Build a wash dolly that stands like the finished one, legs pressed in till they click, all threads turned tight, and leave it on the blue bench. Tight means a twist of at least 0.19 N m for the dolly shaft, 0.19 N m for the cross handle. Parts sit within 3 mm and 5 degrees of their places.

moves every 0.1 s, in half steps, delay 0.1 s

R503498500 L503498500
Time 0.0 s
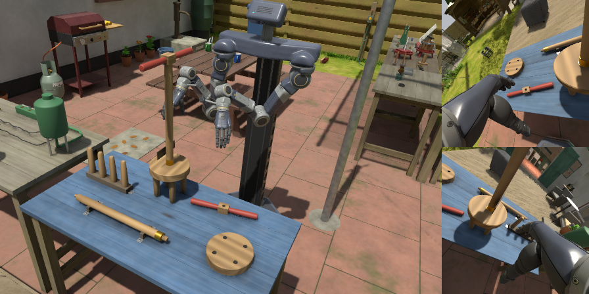C531 R453698651501600497443498418096t515488623i521606624m504606625r487607622l472604602e500709704 L509704606498600500495500600096t515512623i521394624m504394625r487393622l472396602e566696665

hold
Li501500500r500511501l500502501
Li502500500m501500500r500542494l502524507
Lm502500500r502564467l506554496
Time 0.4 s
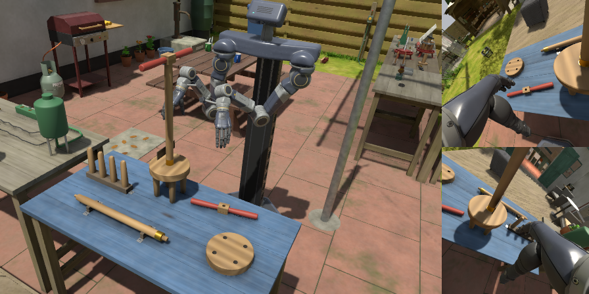C531 R453698651501600497443498418096t515488623i521606624m504606625r487607622l472604602e500709704 L509704606498600500495500600096t515512623i522395624m504394625r487400622l472397603e566696665

Li502500500r503552448l507562468
Lr502525456l504539454
Ll502512462
Lr500500495l500500484
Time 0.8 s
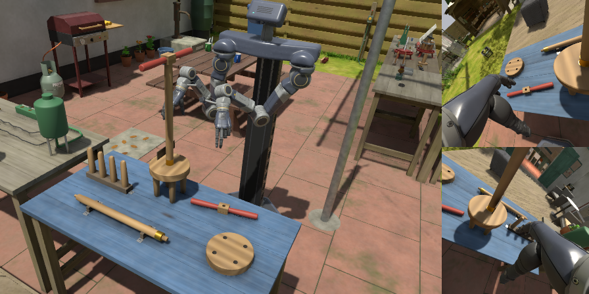C531 R453698651501600497443498418096t515488623i521606624m504606625r487607622l472604602e500709704 L509704606498600500495500600096t515512623i524395624m506394625r490461573l478462570e566696665

Lr500499495l501500495
hold
Ri501500500r500489501l500498501
Ri502500500m501500500r500458494l502476507 Ll500499499
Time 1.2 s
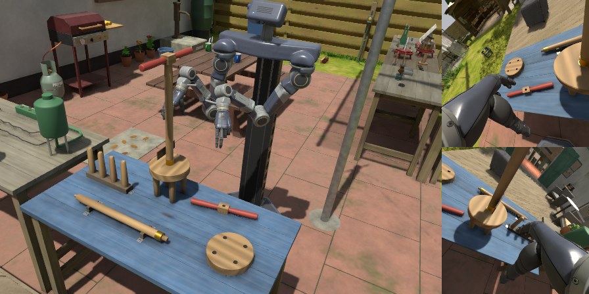C531 R453698651501600497443498418096t515488623i521606624m504606625r487606622l472604602e500709704 L509704606498600500495500600096t515512623i524395624m506394625r490460567l479462560e566696665

Rm502500500r502436467l506446496
Rm502500500r503448447l507438468
Ri501500500r502475456l504461454
Rl502488462
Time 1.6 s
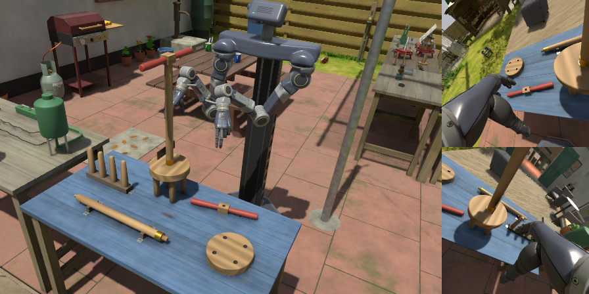C531 R453698651501600497443498418096t515488623i523606624m506606625r490540581l478542588e500709704 L509704606498600500495500600096t515512623i524395624m506394625r490460566l479461560e566696665

Rl500500484
Rr500501495l501500495
Le502502493
Le507506479
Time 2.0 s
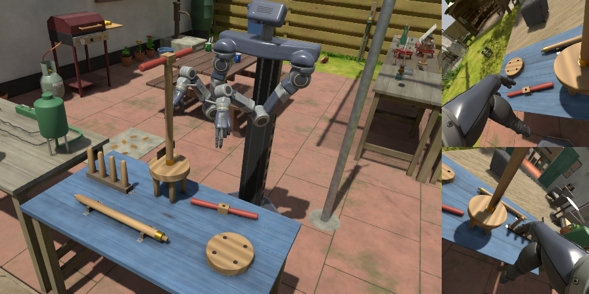C531 R453698651501600497443498418096t515488623i524605624m506606625r490540568l479538561e500709704 L509704606498600500495500600096t515512623i524395624m506394625r490460566l479461560e566696665

Rl500501499 Le508508471
Le508508471
hold
hold
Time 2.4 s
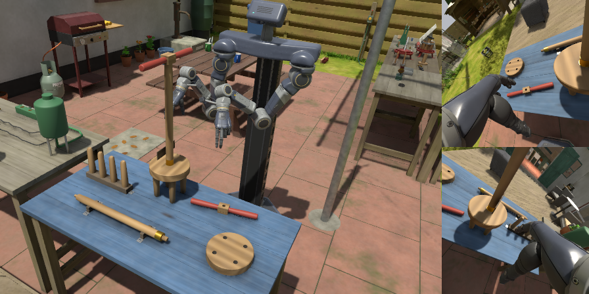C531 R453698651501600497443498418096t515488623i524605624m506606625r490540566l479539560e500709704 L509704606498600500495500600096t515512623i524395624m506394625r490460566l479461560e567698659

hold
hold
R505498496497502500500
R507498487493504498500
R511498476489506496500
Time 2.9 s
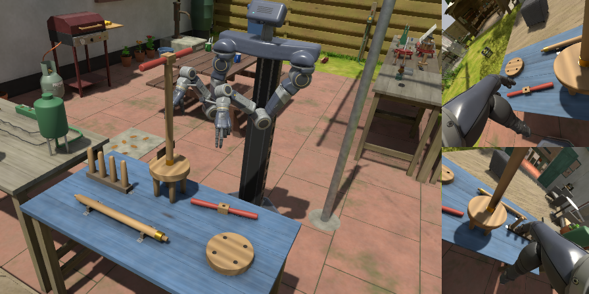C531 R453698651501600495442497419096t515488623i524605624m506606625r490540566l479539560e500709704 L509704606498600500495500600096t515512623i524395624m506394625r490460566l479461560e568698659

R517498466483508495500
R522498460479510493500e536506484
R525496455477512490500e540504483
R529498449476514486500e545502490
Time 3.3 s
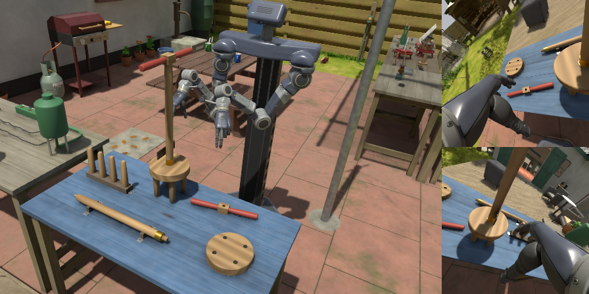C531 R457697642506598482436490424096t515488623i524605624m506606625r490540566l479539560e505710702 L509704606498600500495500600096t515512623i524395624m506394625r490460566l479461560e567698659

R534500450474518483500e553500496
R540502451472518481500
R544502455473518478500
R546504461474520477500e561492523
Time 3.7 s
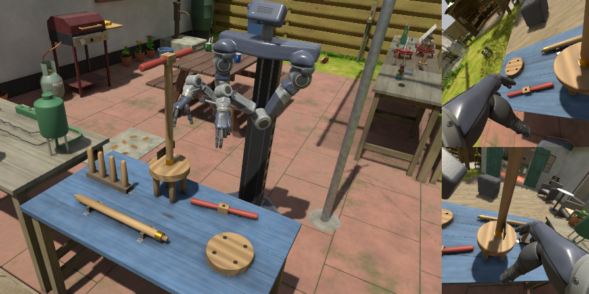C531 R465697630516591462425486435096t515488623i524605624m506606625r490540566l479539560e516710701 L509704606498600500495500600096t515512623i524395624m506394625r490460566l479461560e568698659

R546510469477520477500e560488537
R548514477480518478500e557484547
R547516486480518478500e552480556
R547516491484518480500e542476563
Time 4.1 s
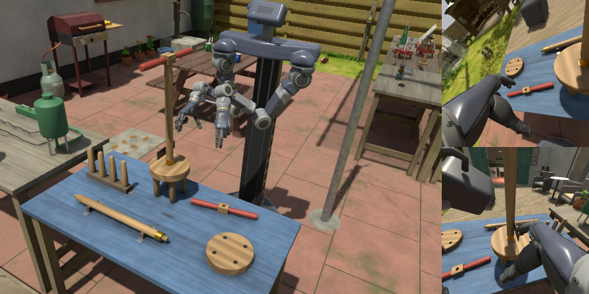C531 R475700622524579444414491450096t515488623i524605624m506606625r490540566l479539560e530707708 L509704606498600500495500600096t515512623i524395624m506394625r490460566l479461560e567698659

R544516501486516483500e530472568
R541516506488512484500e521470572
R537514512489510486500e508468572
R531512514490508490500e500468571
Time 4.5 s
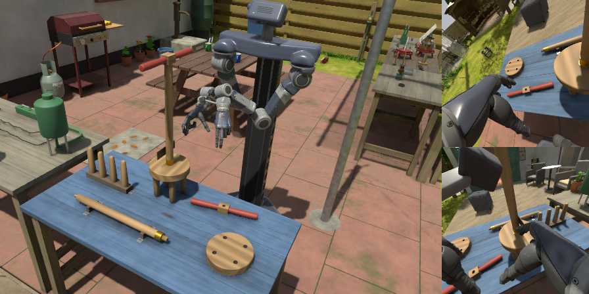C531 R484703622527570434408498460096t515488623i524605624m506606625r490540566l479539560e537701723 L509704606498600500495500600096t515512623i524395624m506394625r490460566l479461560e567698659

R528510516491504495500e492468565
R524506517491502495500e486470560
R520502515493502495500e482472552
R518500514495500497500e481474543
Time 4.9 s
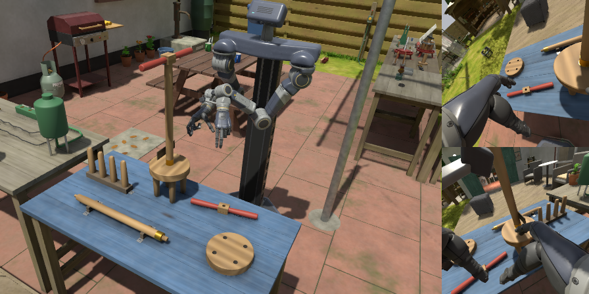C531 R489705625529563428407500463096t515488623i524605624m506606625r490540566l479539560e536694738 L509704606498600500495500600096t515512623i524395624m506394625r490460566l479461560e567698659

R514500512494500499500e483478536
R510500510e485484527
R508498507497498500500
R505498503
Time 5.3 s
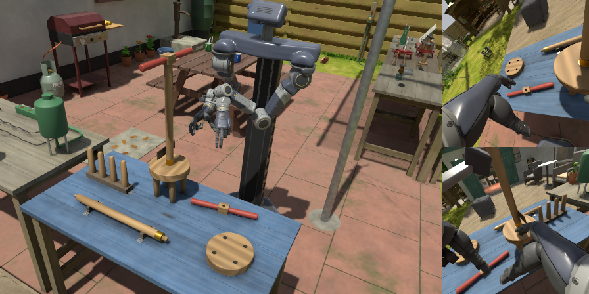C531 R492705628530560426407500463096t515488623i524605624m506606625r490540566l479539560e531689747 L509704606498600500495500600096t515512623i524395624m506394625r490460566l479461560e567698659

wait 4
R504498502
hold
R504498502
hold
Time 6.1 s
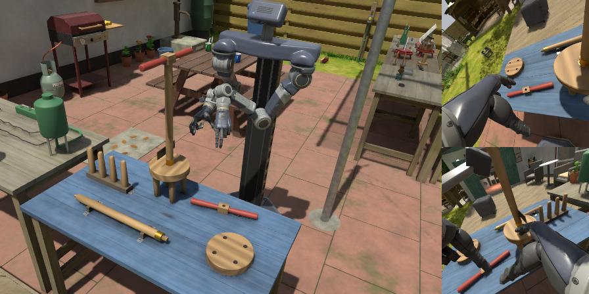C531 R492704628530560426407500462096t515488623i524605624m506606625r490540566l479539560e531688747 L509704606498600500495500600096t515512623i524395624m506394625r490460566l479461560e567698659

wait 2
B500496500
B500489499
L500500503 B500482498
B501476497
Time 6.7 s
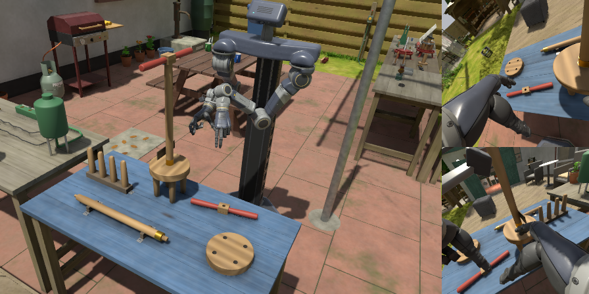C531 R490704629530561426407500463096t515488623i524605624m506606625r490540566l479539560e527688749 L507704607498600501495499600096t515512623i524395624m506394625r490460566l479461560e563698661

B501469497
B500463496
B500458495
B501453495
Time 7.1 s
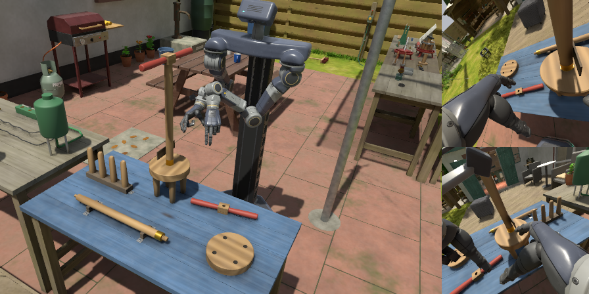C531 R478704634529560426407500464096t515488623i524605624m506606625r490540566l479539560e518688754 L495704612498600500496499600096t515512623i524395624m506394625r490460566l479461560e553698665

B501449495
B501445494
B501442494
B500439494
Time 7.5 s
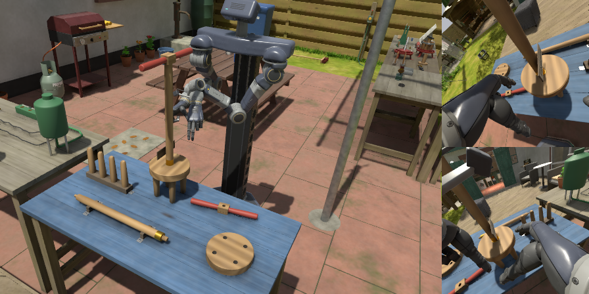C531 R456704644528560425406500465096t515488623i524605624m506606625r490540566l479539560e498688763 L472704622498600500498500600096t515512623i524395624m506394625r490460566l479461560e532698674

B500438494
B501437493
B501437493
B501437493
